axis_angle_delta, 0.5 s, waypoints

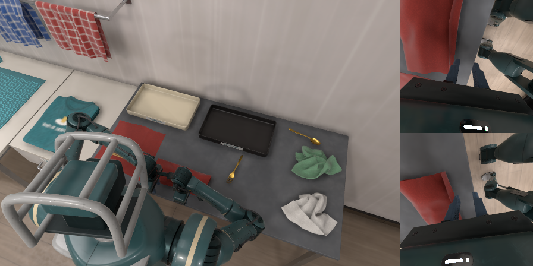R 281 -71 36, 0 0 -100, -100 1 0, 30. L 284 74 35, 0 0 -100, -100 1 0, 30. Base. Camera -62 -287 1122, 52 21 -83, 34 -94 -3

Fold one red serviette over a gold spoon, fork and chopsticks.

right position: 2.9 0.3 2.2; rotation: -0.07 -1.00 0.01 1.8; gripper: 5.7
left position: 3.0 0.0 2.4; rotation: 0.00 -1.00 -0.03 1.7; gripper: 5.7
base: -0.1 0.0 0.0
